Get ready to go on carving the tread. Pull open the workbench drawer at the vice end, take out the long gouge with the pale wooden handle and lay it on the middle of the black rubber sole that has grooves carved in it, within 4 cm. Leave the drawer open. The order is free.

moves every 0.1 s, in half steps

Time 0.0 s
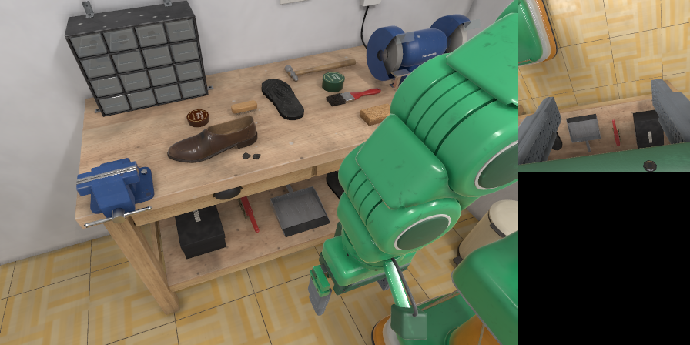C546 R531610297500600500405500468094e593521314

hold
R500504504502498498500
R497510510504496498500
R491520523509492495500
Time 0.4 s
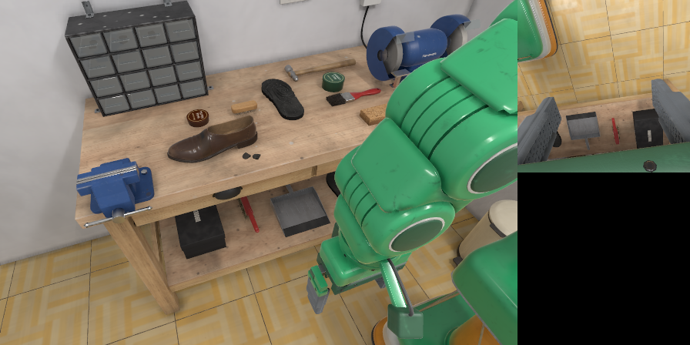C546 R531612299501600502406502466094e592522314

R485532539515488492495
R480542550521484490500
R477548556525482489500
R475552561527480489500
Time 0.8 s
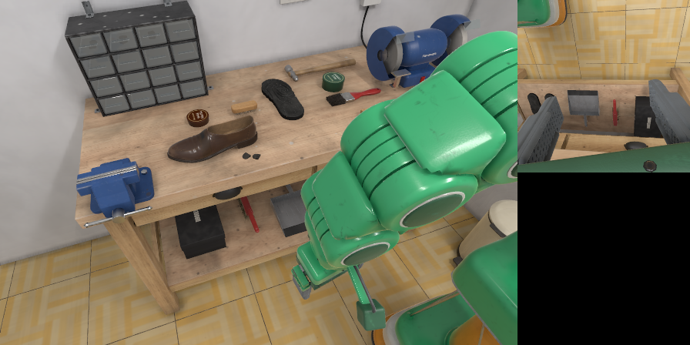C546 R527620309508598517411514457089e583529310

R472554563527478489496
R475552561528478487500
R475554561528478487497
R475554561528478487500
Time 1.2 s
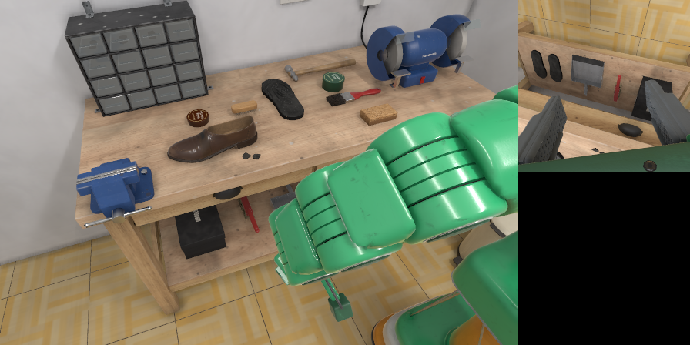C546 R520634324513591540423535447082e573541305

R474550563527480489500
R472552563527480489500
R472552563528478487495
R472550563528478487500
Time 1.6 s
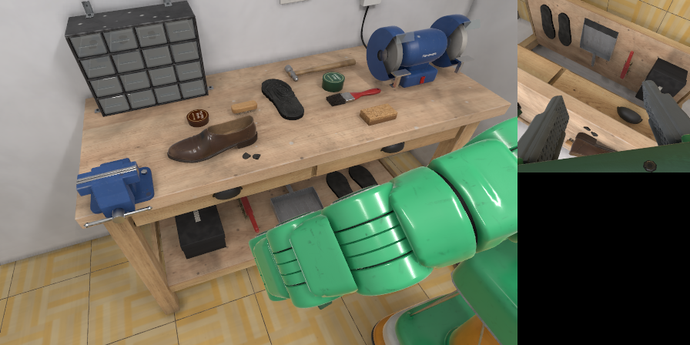C546 R515645338514579560436553445077e564555302

R471550561527478489500
R469552561527476489500
R469550561527476489496
R469550561525478489500
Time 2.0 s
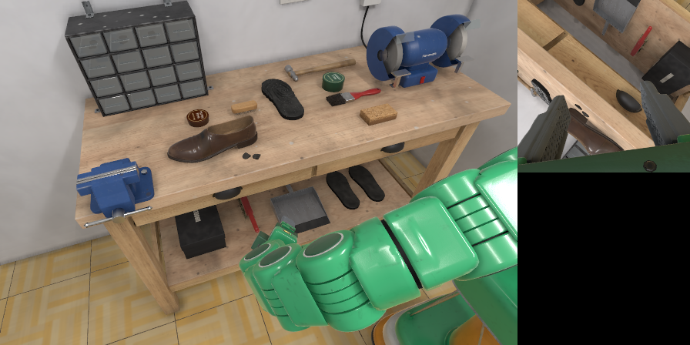C546 R508656352510564577451570448073e557571300

R471550561525478489497e471572505
R471548561527478489500e473574505
R469548559528478487500
R469550559528476487500
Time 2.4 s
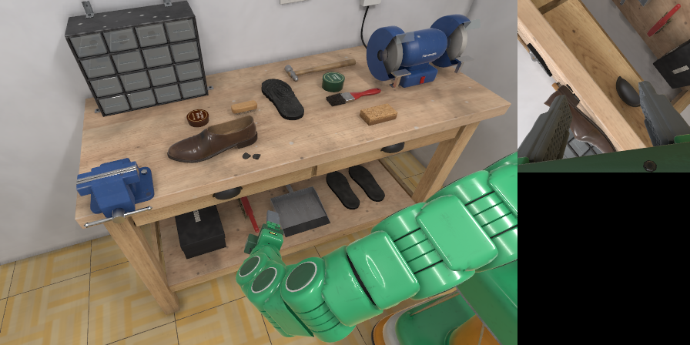C546 R501667365502546589467584457070e550588302

R469548557527476489496
R469550557525478489500
R467550559526478487497
R467548559527476489500
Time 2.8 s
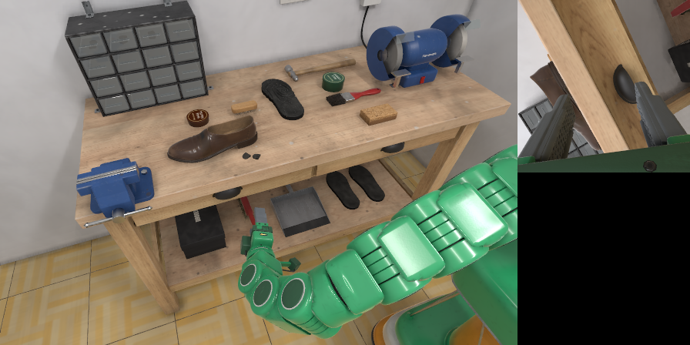C546 R495676376493530595480593469063e547607308

R467550559527476489500
R464548562526476487500
R464550566526478487496
R464544566525478489500
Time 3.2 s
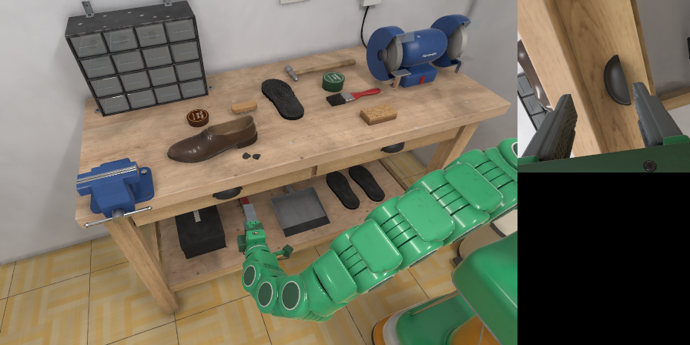C546 R486689392477510597494599489059e545627320

R468540563521480490500e491570561
R476530552517484492500
R484518532511490495500
R490510515506494499500
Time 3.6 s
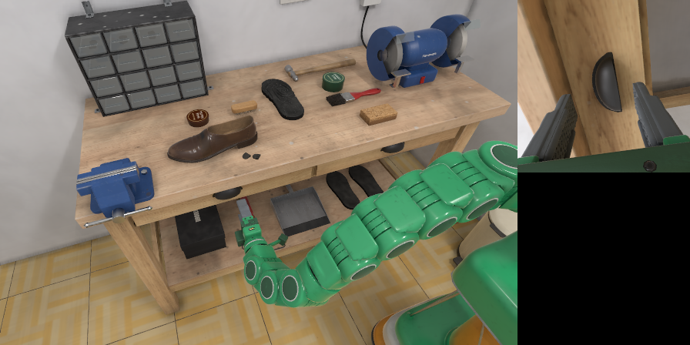C546 R482694401469501595500600499059e543639331

R497504508502496498500
hold
hold
R498500500
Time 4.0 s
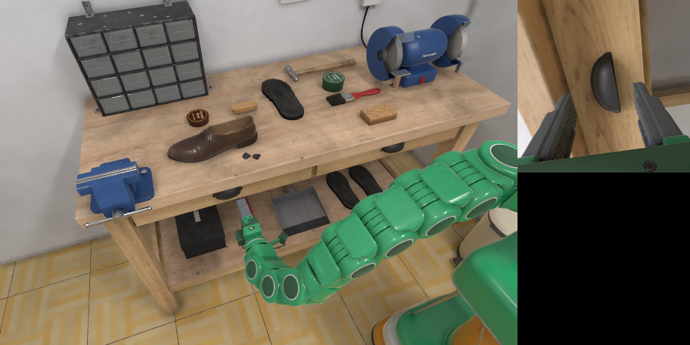C546 R482695402468500595500600500059e543640332

R491498505
R482498514500500500497
R471498527
R461496538
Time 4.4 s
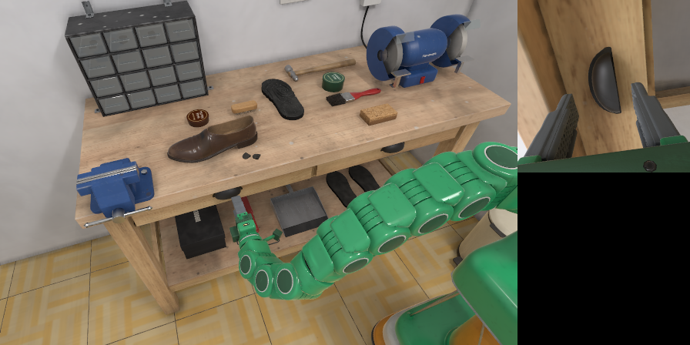C546 R478694405468500595500600500056e541642336

R463496542
R469498541
R479500538
R486500533
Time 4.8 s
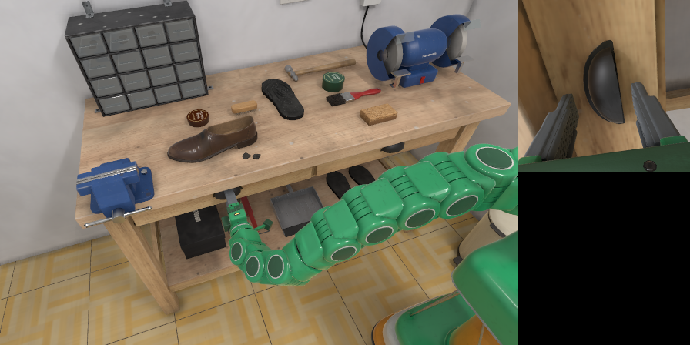C546 R470694415468500595500600500056e539645344

R491498523
R496498516
R497498508
hold
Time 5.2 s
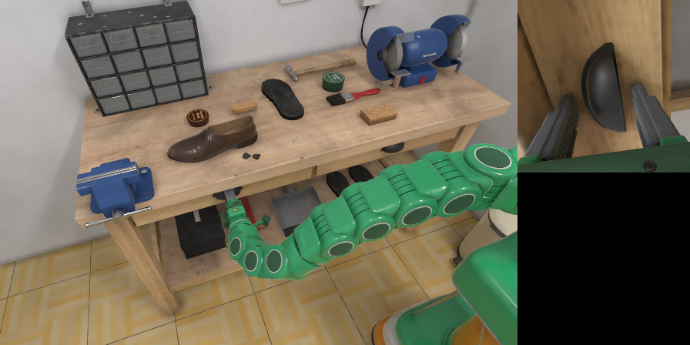C546 R469694418468500595500600500056e538646347

hold
R500498500500500502460
R500498500500500500460
R500500500500500500460
R500500500500500500462
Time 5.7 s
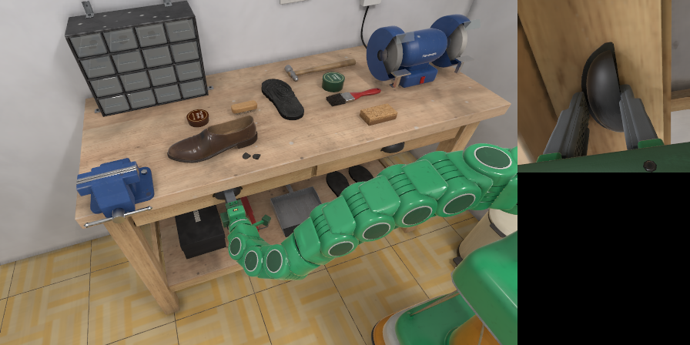C546 R469694418468500595500600500033e538646348

hold
hold
hold
hold
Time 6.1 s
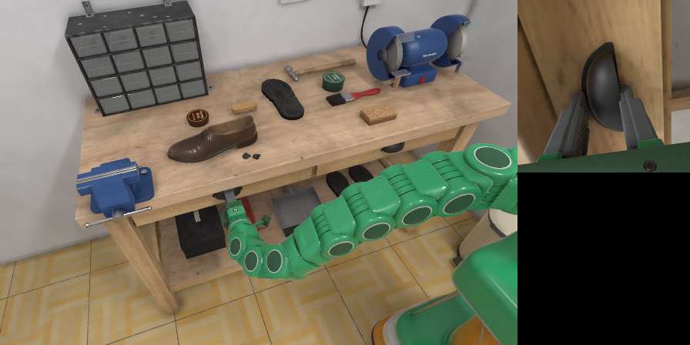C546 R469694418468500595500600500033e538646348

hold
hold
hold
hold
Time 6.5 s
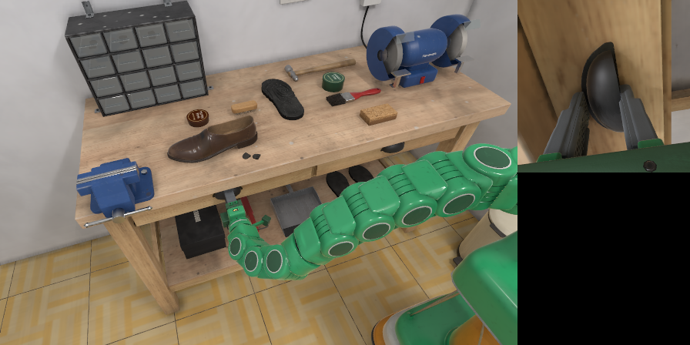C546 R469694418468500595500600500033e538646348

R503498494
R506498487
R512498469
R516498452
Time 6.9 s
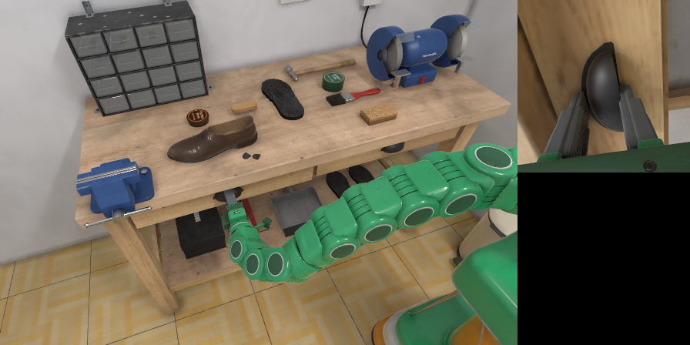C546 R471694414468500595500600500033e539645346

R522498434502500498500
R527498423
R528498415502498498500
R531498411
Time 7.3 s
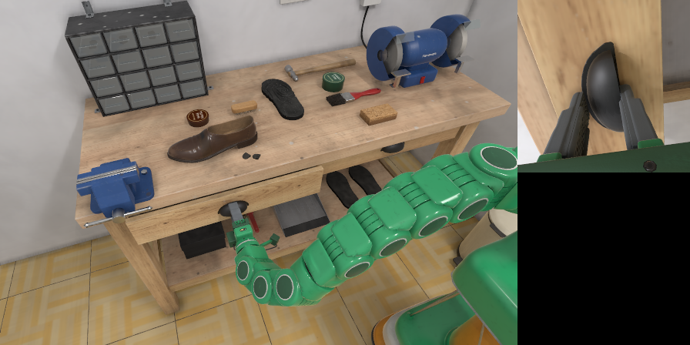C546 R476694398467500595500600500033e542643334

R531498411
R528498415
R528498421
R525498424
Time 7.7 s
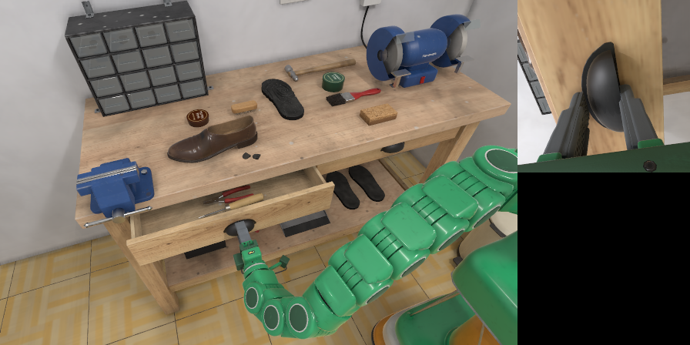C546 R481694383467500594500600500033e546642321

R525498426
R522498430
R522498434
R519498438
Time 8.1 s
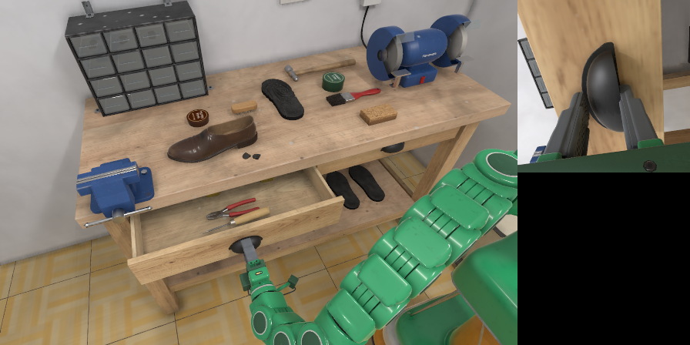C546 R487694367467500595500600500033e551642311

R519498442
R517498444
R516498448
R516498452
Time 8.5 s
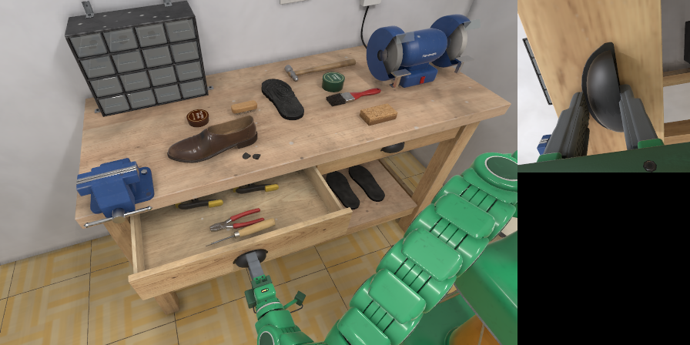C546 R491694356468500595500600500033e554643303

R513498455
R513498459
R510498463
R510498465
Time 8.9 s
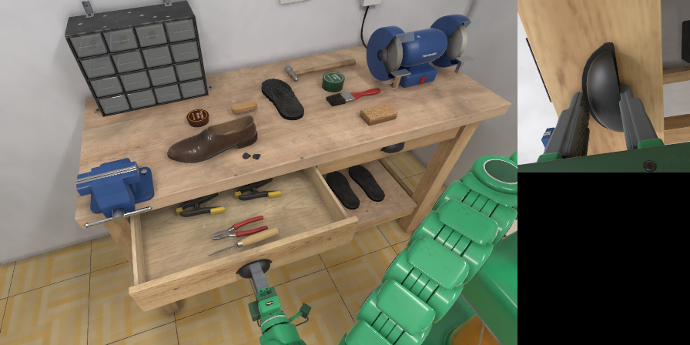C546 R493694349468499595500600500033e556643299

R508498469
R507496473
R505496478
R504496480
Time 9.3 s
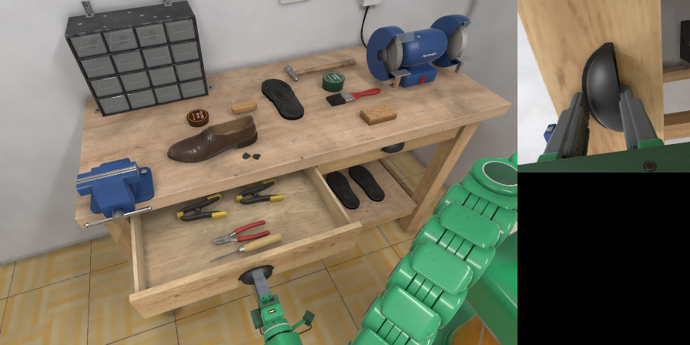C546 R494694345468499595500600500033e558644296

R504496484
hold
R501496490
hold
